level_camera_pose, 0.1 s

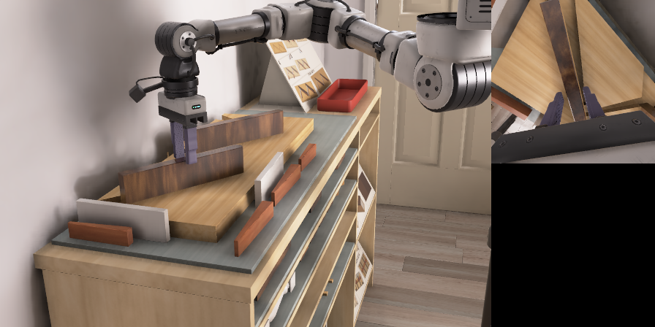R -132 370 1126, 0 100 0, -57 0 82, 38. Base. Camera 477, -1 33 94, 100 3 0
R467593531500600500443500582038 B500500500

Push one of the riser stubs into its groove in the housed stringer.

R465588528500600500451500587038
